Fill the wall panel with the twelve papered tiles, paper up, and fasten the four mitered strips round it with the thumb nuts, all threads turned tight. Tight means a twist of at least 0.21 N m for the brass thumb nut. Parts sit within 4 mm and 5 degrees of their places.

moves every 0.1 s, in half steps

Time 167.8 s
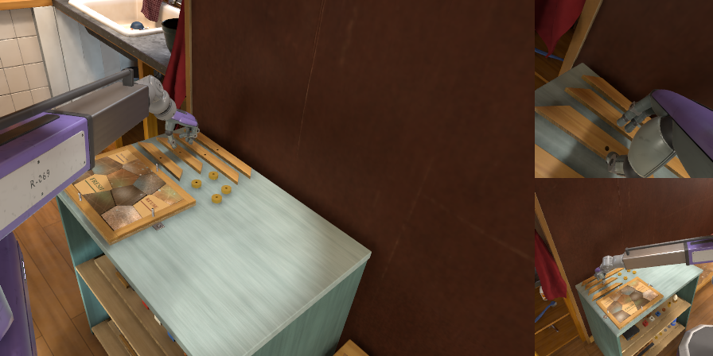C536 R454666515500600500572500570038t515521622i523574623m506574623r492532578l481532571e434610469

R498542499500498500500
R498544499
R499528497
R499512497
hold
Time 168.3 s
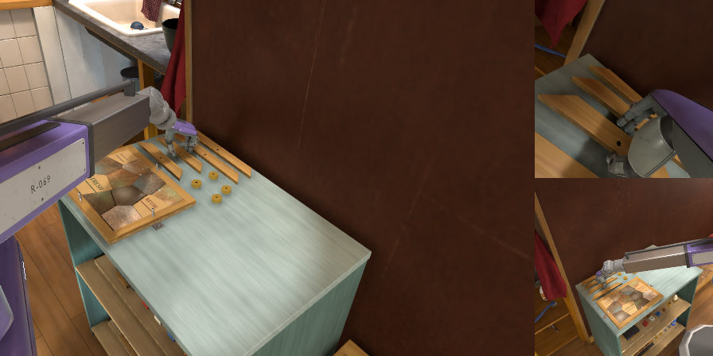C536 R453674516500600500571500570038t515521622i523574623m506574623r492532578l481532571e434617469

R501498498
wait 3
Rt500503500i500499500m500498500
Rt500507500i500495500m500495500
Rm500495500
Rt500506500i500495500m500495500
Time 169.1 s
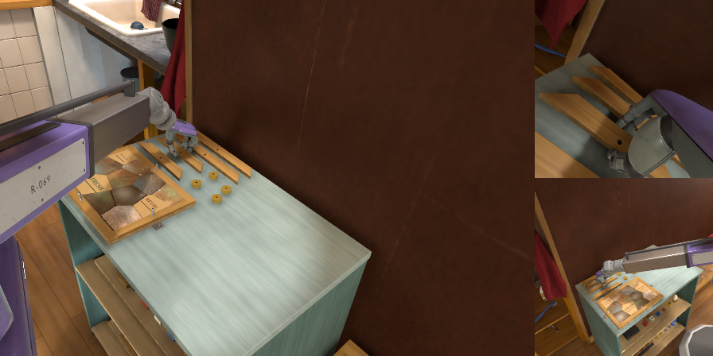C536 R453674516500600500571500570030t515526623i524570623m506570623r492532578l481532571e434618469

Rt500500499m500499500
Rt500507498m500497499r500499499l501500499
Rt501514496i499495499m500494498r500499496l502500497
Rt502519494i499493498m500492497l502499496
Ri499492498r500499496l502499496
Ri499491499m499490497r500499496l502499496
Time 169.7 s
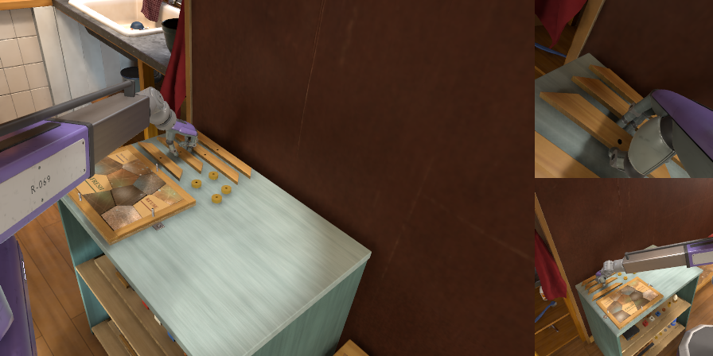C536 R453674516500600500571500570027t515528622i523570623m507570623r492531575l483531567e434618469

Ri499490499r500499496l501499496
Rr500499496l501499496
Rr500499496l501499496
Rr500499496l501500497
R501484498m500491497r500499496
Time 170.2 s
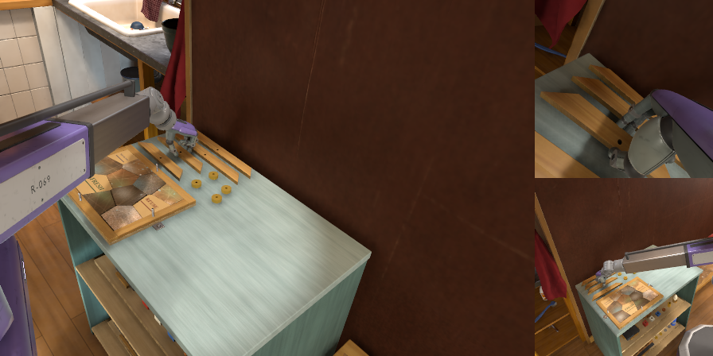C536 R453674516500600500571500570027t515527622i523569623m506569623r492529570l484530561e434618469

R501462498r500499496l500501498
R499434491500496500500
R498414480500490500500t501517495r500500496l500501498
R498424454500474500500
R497456420500456500500
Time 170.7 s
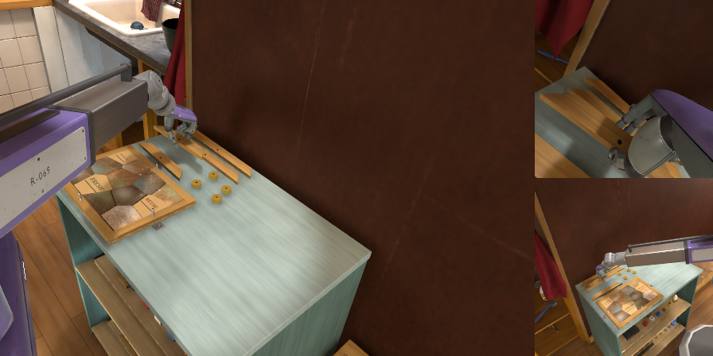C536 R453660512500600500565500576027t515527622i523569623m506569623r492528566l483531557e436605463

R495486395500442500500r500500497
R493496386500436500500
R493498384499434502500
R493498384499432502500
R494498387499434502500
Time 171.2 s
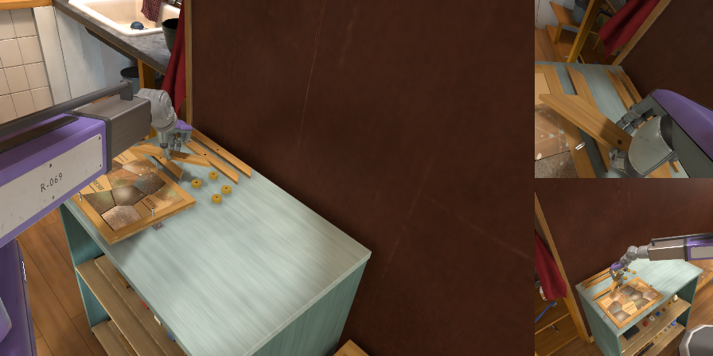C536 R451658485500600500518500598027t515527622i523569623m506569623r492528564l483531557e446602432

R494500387499434502500
R494500387499432502500
R493500386499432502500
R494498387499434502500
R495498391499438502500
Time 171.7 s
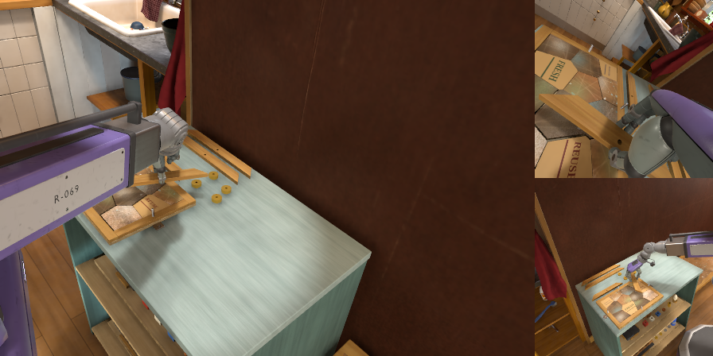C536 R450658457501600501462500593027t515527622i523569623m506569623r492528564l483531557e456602409

R495500404497444501500
R494502417497452501500
R497510436497462501500
R498520454497472501500
R500522474497484501500
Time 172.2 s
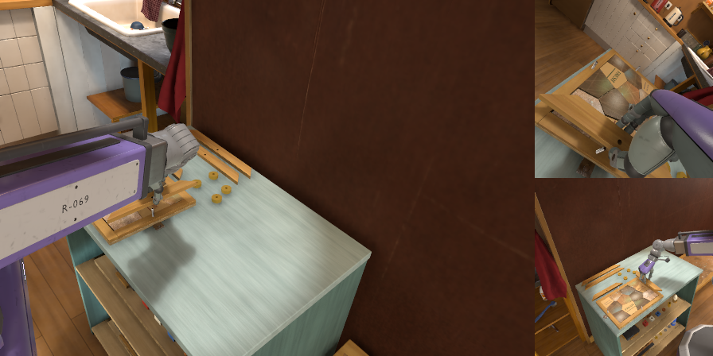C536 R449660439500600501431500572027t515527622i523569623m506569623r492528564l483531557e461603398

hold
R500504496
hold
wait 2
R501502498500502500500
R501504498500504500500
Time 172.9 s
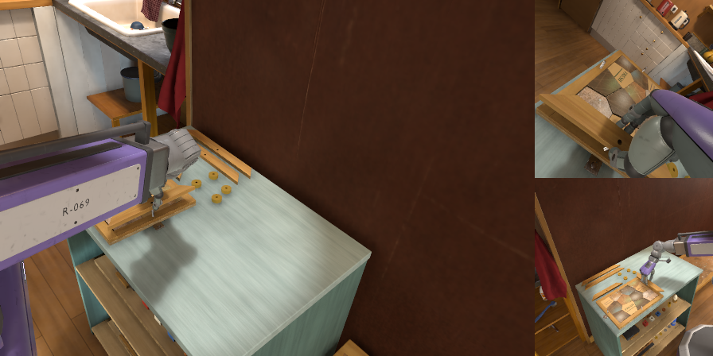C536 R449662437500600500429500570027t515527622i523569623m506569623r492528564l483531557e462605398

R499508497
R501508498
R501508498
R501506498
R499508497
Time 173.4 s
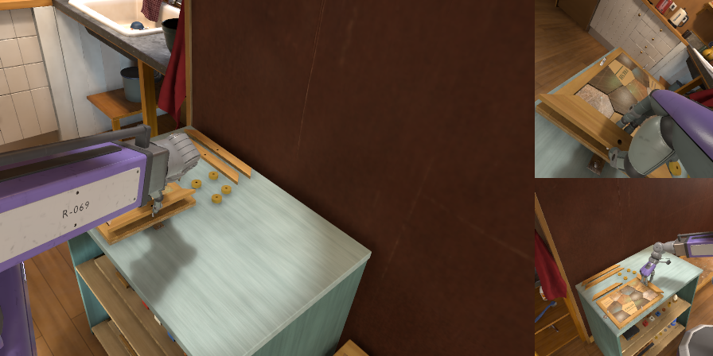C536 R449664437500600500430500571027t515527622i523569623m506569623r492528564l483531557e462606398

R501510498
R501512498
R501510498
R501510498
R501510498
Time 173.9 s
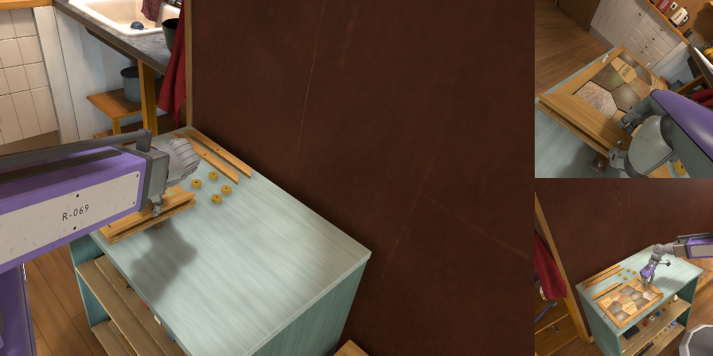C536 R449667437500600500430500571027t515527622i523569623m506569623r492528564l483531557e462609398

R501510498
R501510498
hold
hold
hold
Rt502512497i500493499m500493498
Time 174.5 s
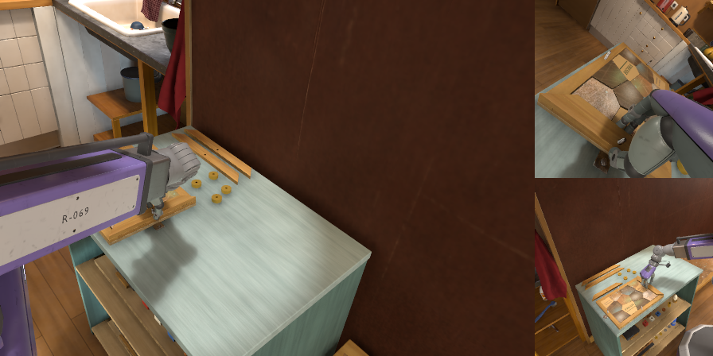C536 R449670437500600500430500571027t515527622i523569623m506569623r492528564l483531557e462611398

Rt501504499i500498499m500498499r500500499
Rt500499500i500501500m500501500r500500501
Rr499500500
Ri500501500m500501500r500500499
Rt500499500i500501500m500501500r500500499
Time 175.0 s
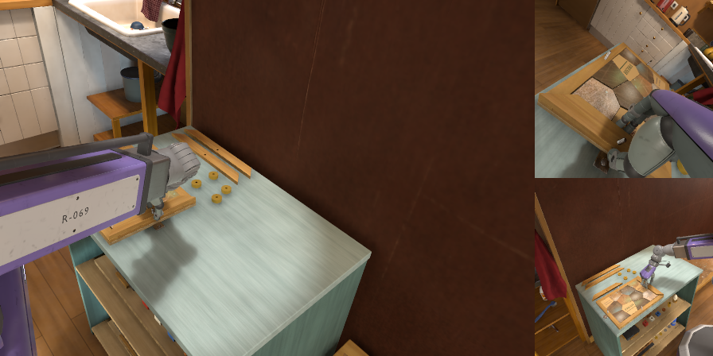C536 R449670437500600500430500571031t515525622i524571623m506571623r492528565l483531557e462611398

Rt500497500i500503500m500503500
Rt500494500i500505500m500505500r500500503l500500503
Rt500496500i500504500m500504500l500500505
Ri500502500m500501500r499502508l499501510
Rr499501506l500501506
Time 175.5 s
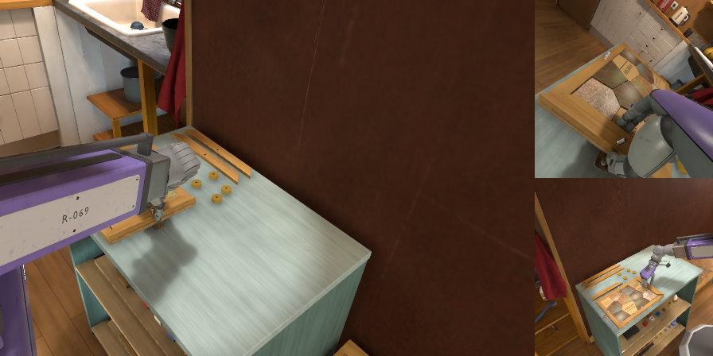C536 R449670437500600500430500571040t515520622i524575623m507575623r492529571l482531563e462611398

Ri500499500
Rr500501503l500501502
Rr500501503l500501502
Rl500501502
Rr499501503l500500505
Rl500500504
Rl500500502
Rl500500501
hold
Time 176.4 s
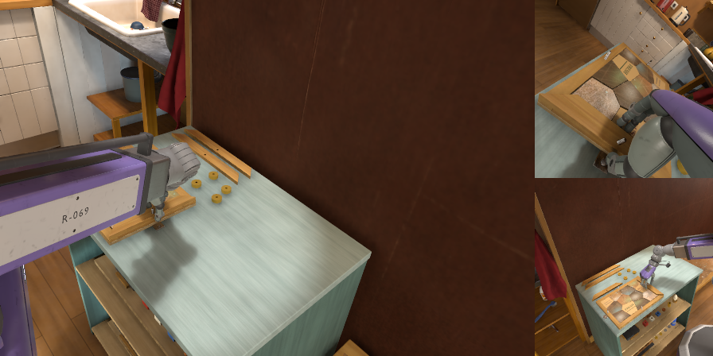C536 R449670437500600500430500571039t515520622i524575623m506574623r491531578l482532570e462611398

R501486498
R501462498
R504444515500510500500
R513440545500528500500
R524456580500548500500
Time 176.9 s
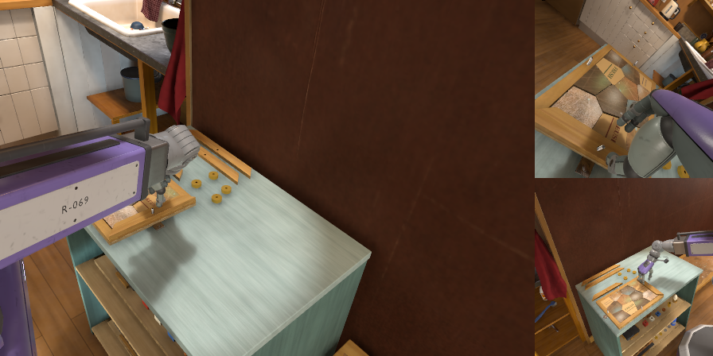C536 R450660443500600499439500579039t515520622i524575623m506574623r491531578l482532570e461604399

R533478606500562500500
R536494620502570501500
R538498625503574499500
R538498625503574499500
R539498628503576499500
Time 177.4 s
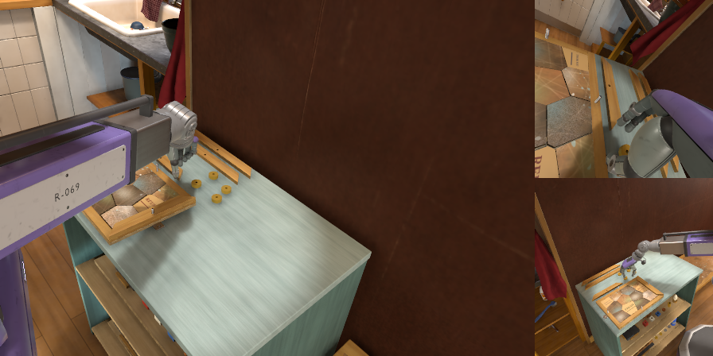C536 R459658472499600499494501600039t515520622i524575623m506574623r491531578l482532570e459602419

R537498627503576499500
R537498627502574496500
R537498622502572496500
R536498620503570497500
R533508606503564497500
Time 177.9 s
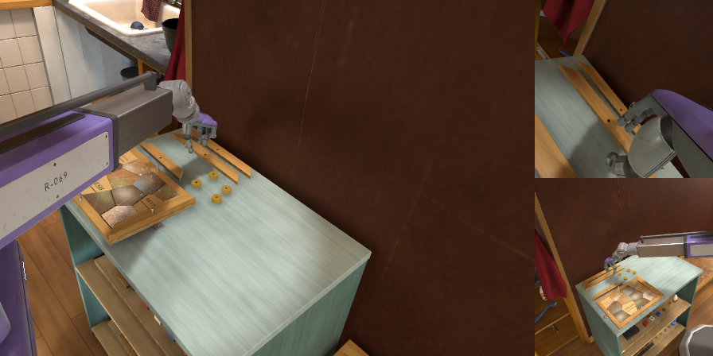C536 R468658503499600500553501585039t515520622i524575623m506574623r491531578l482532570e453603450

R526522585501552498500
R518534560501538498500
R511540535501522498500
R506532516501510498500
hold
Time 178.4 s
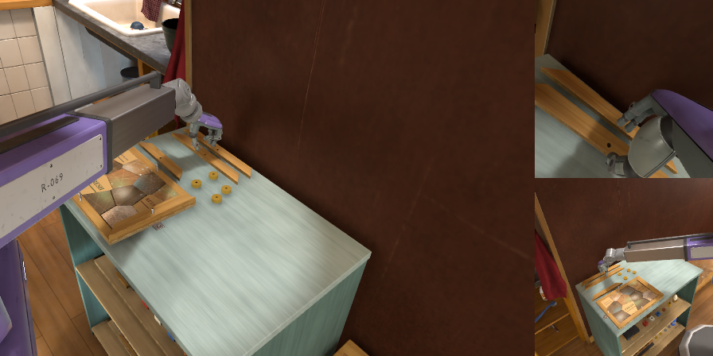C536 R472666515500600500571500570039t515520622i524575623m506574623r491531578l482532570e451610468

hold
hold
hold
hold
R500514496
R500528496
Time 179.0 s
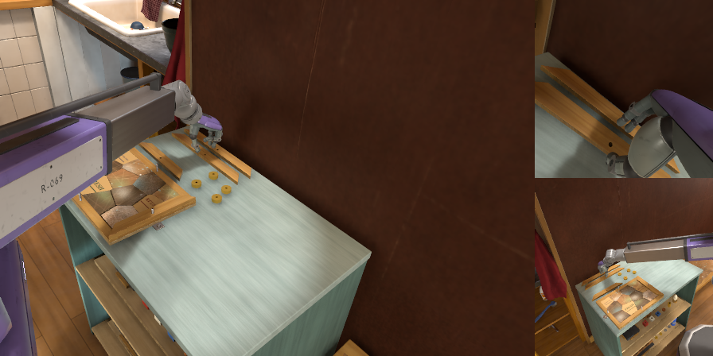C536 R472668514500600500571500570039t515520622i524575623m506574623r491531578l481532570e450611468

R501526498
hold
R501498498
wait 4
R499496497
hold
hold
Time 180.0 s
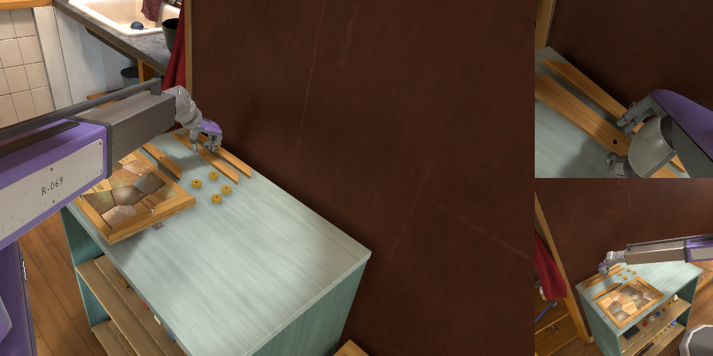C536 R472671514500600500571500570039t515520622i524575623m506574623r491531578l481532570e450614468

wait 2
R499502497
R499506497
R498508499
R500508500
R501508498
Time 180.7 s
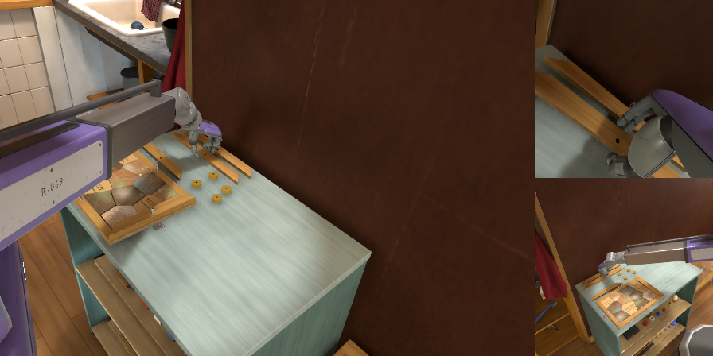C536 R471672514500600500571500570039t515520622i524575623m506574623r491531578l481532570e450616468

R501506498
R501506498
R499506497
hold
hold
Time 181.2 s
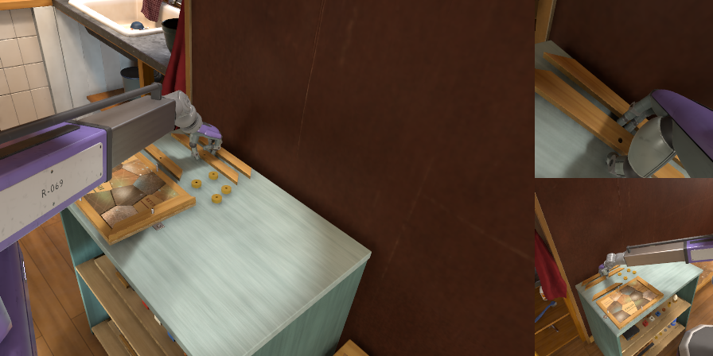C536 R472674514500600500571500570039t515520622i524575623m506575623r491531578l481532570e450617468

hold
Rt500504500i500494500m500496500
Rt500506500i500492500m500494500
Ri500492500
Rt500505500i500492500m500494500
Rt500500499i500497500m500494500
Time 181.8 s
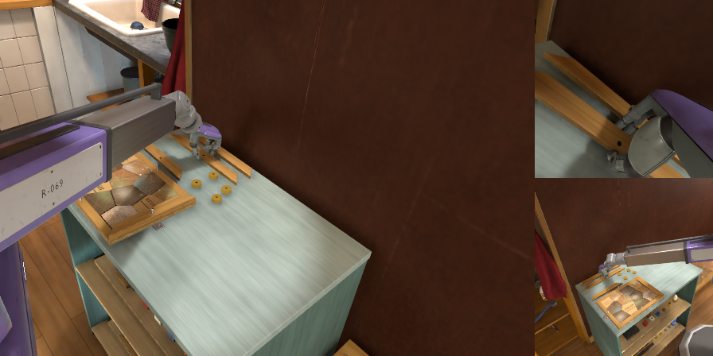C536 R471674514500600500571500570030t515524623i524568624m506569623r491531578l481532570e450617468

Rt500502499i500495499m500499499
Rt501510497i499494499m500497498r500500498l501500500
Rt502518495i499492498m499495497r501499496l502500497
Rt502521494i498490498m499493497l502499496
Rr500499496
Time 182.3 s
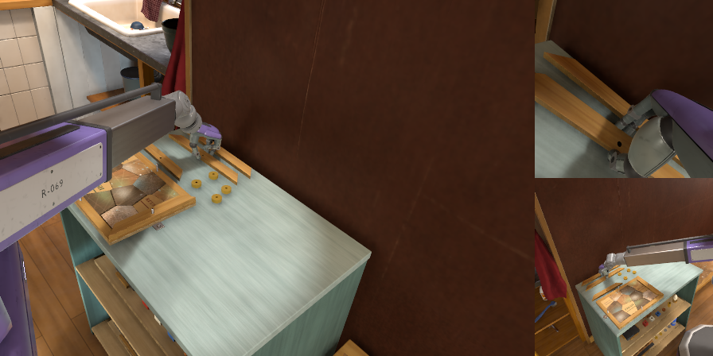C536 R471674514500600500571500570027t515525622i524567623m506567622r492531576l483532567e450617468

Rt502518495i499489498m500492498r500499496l501499496
Rr500499496l501499496
Rr500499496
Rr500499496l501500496
Rr500499496
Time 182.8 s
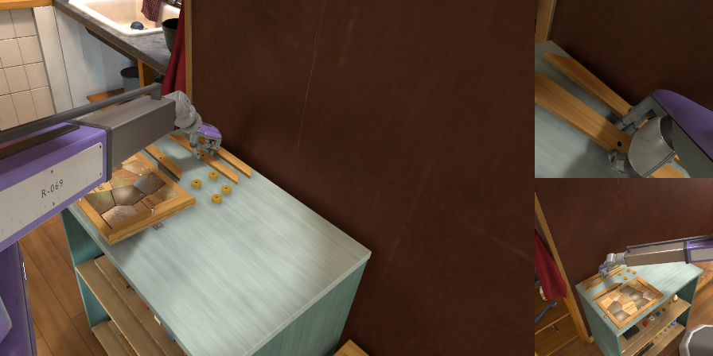C536 R471674514500600500571500570027t515525622i525566623m507567623r492529571l483530562e450617468

R501494498
R501474498r500499496l500500498
R499450497
R493424491r500500496l500501498
R482414481
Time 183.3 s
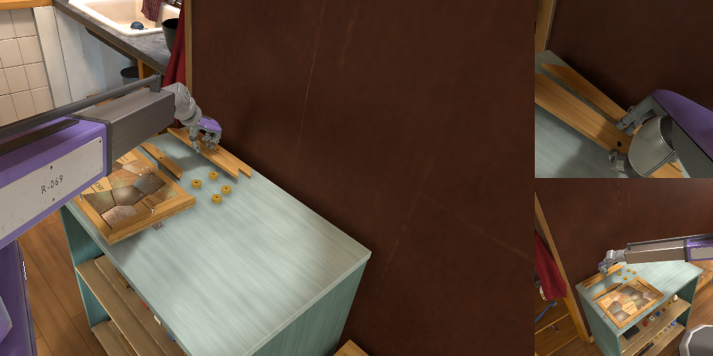C536 R471666514500600500571500570027t515525622i525566623m507567623r492528566l483530558e450610467

R456436455500502500500
R430466431t503518495r500500497
R413492415500502500500
R412498412
R411500414500502500500
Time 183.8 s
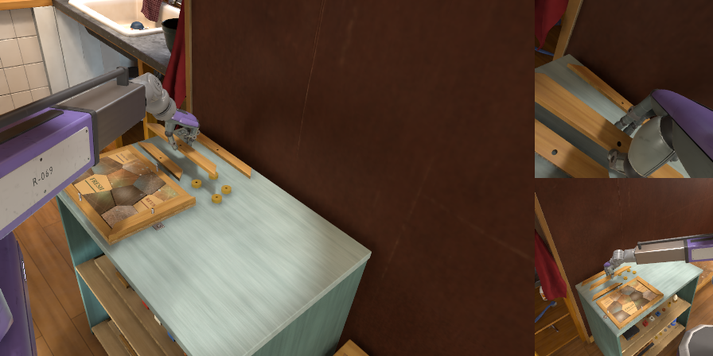C536 R455658498500600500572500569027t515525622i525566623m507567623r492528564l483531557e435603451

R411498414
R412498412
R410498411
R410500411499502502500
R411500414
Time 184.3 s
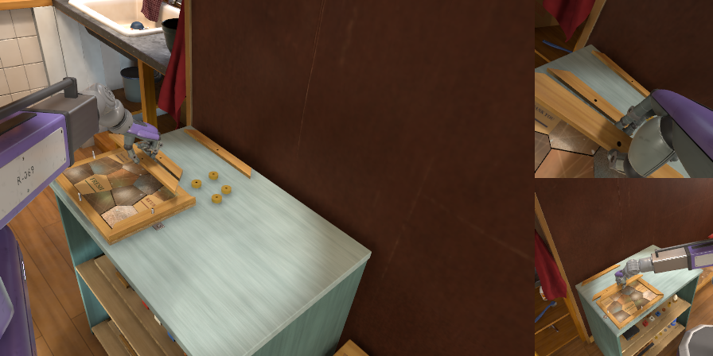C536 R433658477500600501573499568027t515525622i525566623m507567623r492528564l483531557e416602430

R412500412497502501500
R413498415
R416498418500502500500
R422500423
R433502432499502502500
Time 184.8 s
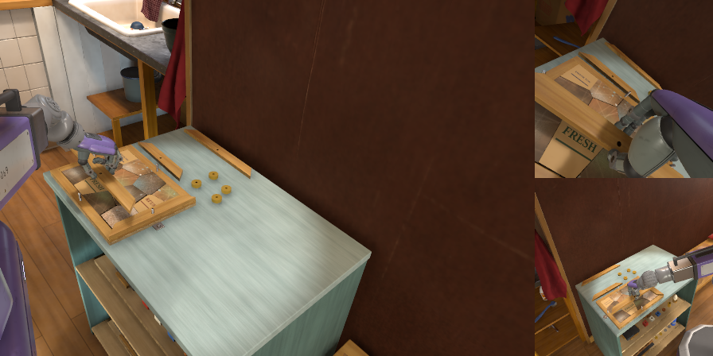C536 R412658456501600501574499567027t515525622i525566623m507567623r492528564l483531557e399602410

R444504443i498488497
R460514461
R475522476
R490518489
hold
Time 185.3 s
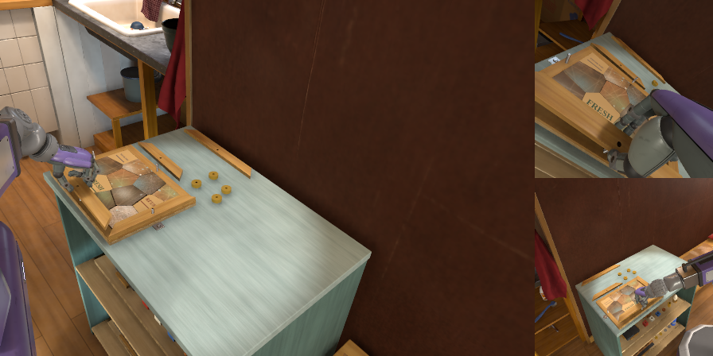C536 R403662447500600500575500567027t515524622i524566623m507567623r492528564l483531557e392604402

hold
hold
R501498498
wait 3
R503502499
R503506499
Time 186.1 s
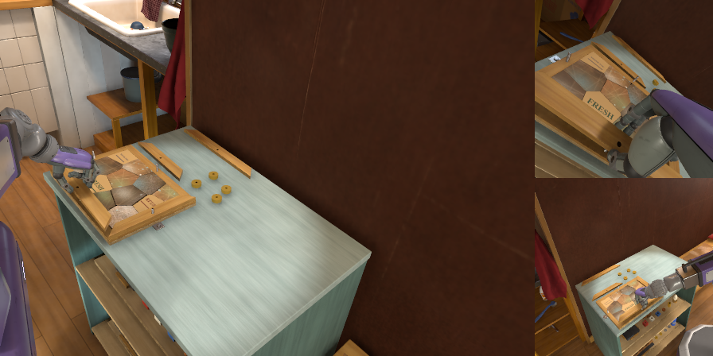C536 R403662447500600500575500567027t515524622i524566623m507567623r492528564l483531557e392605402

R502508501
R502508501
R503506499
R503508499
R501506498
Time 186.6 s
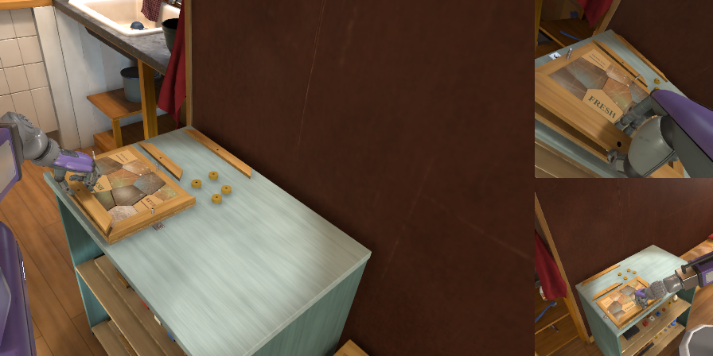C536 R403665447500600500575500567027t515524622i524566623m507567623r492528564l483531557e392606403

R500506500
R501504498
R501504498
R501504498
hold
